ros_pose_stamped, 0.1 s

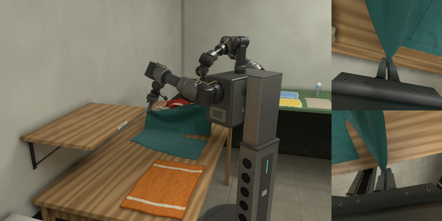R 354 -71 228, -20 -13 -97, 54 -84 0, 4. L 677 207 135, 32 20 -93, -54 84 -1, 7. Base. Camera -962 1310 765, 76 -58 -31, -61 -79 -2
right_pose: {position: {x: 0.3536, y: -0.0707, z: 0.2279}, orientation: {x: 0.952, y: 0.281, z: -0.114, w: 0.034}}
right_gripper: {position: 0.0038}
left_pose: {position: {x: 0.6765, y: 0.2070, z: 0.1352}, orientation: {x: -0.278, y: 0.942, z: 0.049, w: 0.183}}
left_gripper: {position: 0.0065}
base: {forward: 0.0000, left: 0.0000, turn_left: 0.000}

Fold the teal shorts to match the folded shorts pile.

right_pose: {position: {x: 0.3357, y: -0.0420, z: 0.2456}, orientation: {x: 0.951, y: 0.277, z: -0.135, w: 0.028}}
right_gripper: {position: 0.0000}
left_pose: {position: {x: 0.6666, y: 0.2233, z: 0.1440}, orientation: {x: -0.278, y: 0.942, z: 0.050, w: 0.182}}
left_gripper: {position: 0.0077}
